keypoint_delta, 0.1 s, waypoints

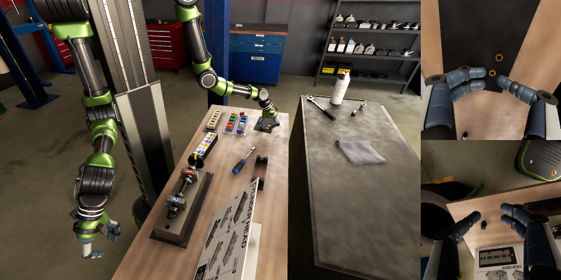R -337 656 322, 0 100 0, 38 0 93, 35, tips 0 -27 146, 12 25 147, -12 25 147. L 336 792 1109, 0 100 0, 96 0 -27, 16, tips 0 17 129, 12 -16 131, -12 -16 130. Base. Camera 1599, -2 62 79, 100 2 0

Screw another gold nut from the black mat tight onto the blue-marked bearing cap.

R499501499499499496502499505t500500500i500500500m500500500 L501504501497499502505500499t500499500i500500499m500500500 B500500500
